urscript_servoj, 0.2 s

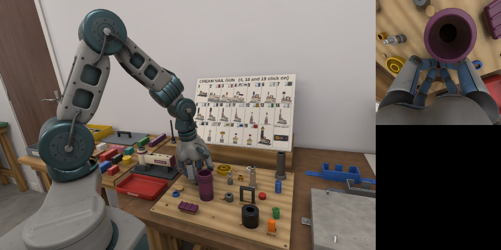R joints -41 79 22 124 1 26 -133, 462 -110 27, 9 -8 -99, -8 99 -9, 14, tips 0 -17 157, 17 0 157, 0 17 157, -17 0 157. Torso joints 569. Base. Camera -156 -351 446, 88 37 -31, 35 -93 -11
servoj([-0.7136, 1.3716, 0.3917, 2.1724, 0.0131, 0.4538, -2.3239])
rq_move(232)
set_thumb([0.000, -0.017, 0.157])
set_index([0.017, 0.000, 0.157])
set_middle([0.000, 0.017, 0.157])
set_ring([-0.017, 0.000, 0.157])
set_torso([0.569])
set_base([0.000, 0.000, 0.0000])

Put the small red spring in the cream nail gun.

servoj([-0.7124, 1.3704, 0.4115, 2.1765, 0.0127, 0.4278, -2.3232])
rq_move(244)
set_thumb([0.000, -0.012, 0.157])
set_index([0.013, 0.000, 0.157])
set_middle([0.000, 0.013, 0.157])
set_ring([-0.013, 0.000, 0.157])
